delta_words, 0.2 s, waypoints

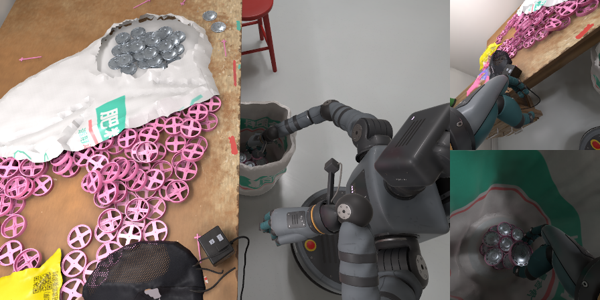R 81 1308 670, 19 98 -9, -86 21 46, 57, tips 16 9 124, 24 81 125, 7 81 125, -10 43 56, -22 42 50. L 97 731 170, 0 100 0, 100 0 -4, 42, tips 15 -18 124, 23 -75 125, 6 -75 125, -10 -40 66, -22 -39 60. Camera 1511, -5 88 47, 100 6 0

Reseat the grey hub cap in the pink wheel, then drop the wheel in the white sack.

R down 4 tipaway 0 close 15t501509499i499496500m500495499r500500500l500500500 L down 3 tipaway 0 open 1t500500500r500500499l500500499
